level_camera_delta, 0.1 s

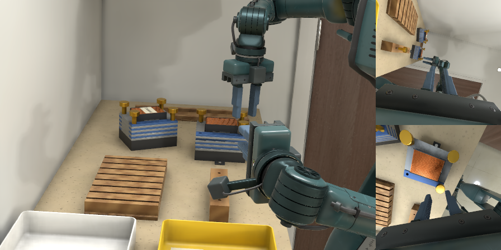R 151 425 1373, -1 100 -2, 86 2 50, 34. L 108 333 930, -23 -1 97, -1 -100 -1, 17. Base. Camera 553, 2 32 95, 100 -5 0

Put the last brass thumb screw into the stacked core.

R495494478500445499500 L500500500 B500500500
